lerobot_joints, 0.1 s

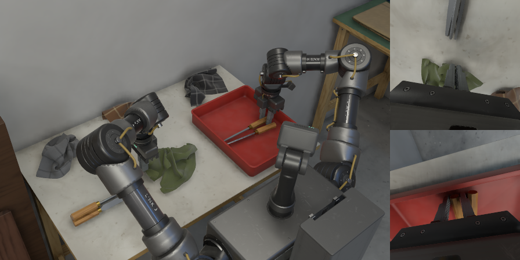R joints 141 46 -136 111 -73 28 57, 468 -390 19, 0 0 -100, -100 3 0, 26. L joints 134 14 -119 101 -65 38 84, 503 126 63, 0 0 -100, 100 -2 0, 4. Torso joints 455. Base. Camera -388 659 1212, 56 -46 -69, -61 -79 3
{"right_j1.pos": 140.8, "right_j2.pos": 46.2, "right_j3.pos": -136.2, "right_j4.pos": 111.3, "right_j5.pos": -72.8, "right_j6.pos": 28.3, "right_j7.pos": 57.0, "right_grip.pos": 24, "left_j1.pos": 134.0, "left_j2.pos": 13.7, "left_j3.pos": -119.2, "left_j4.pos": 100.9, "left_j5.pos": -64.7, "left_j6.pos": 38.5, "left_j7.pos": 83.8, "left_grip.pos": 4, "t1.pos": 455.3, "forward.pos": 0.0, "left.pos": 0.0, "turn_left.pos": 0.0}

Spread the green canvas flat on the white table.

{"right_j1.pos": 142.0, "right_j2.pos": 45.7, "right_j3.pos": -135.8, "right_j4.pos": 110.6, "right_j5.pos": -73.9, "right_j6.pos": 29.8, "right_j7.pos": 56.4, "right_grip.pos": 24, "left_j1.pos": 134.1, "left_j2.pos": 13.8, "left_j3.pos": -119.2, "left_j4.pos": 101.0, "left_j5.pos": -64.7, "left_j6.pos": 38.4, "left_j7.pos": 83.9, "left_grip.pos": 5, "t1.pos": 455.4, "forward.pos": -0.2, "left.pos": 0.0, "turn_left.pos": 0.0}
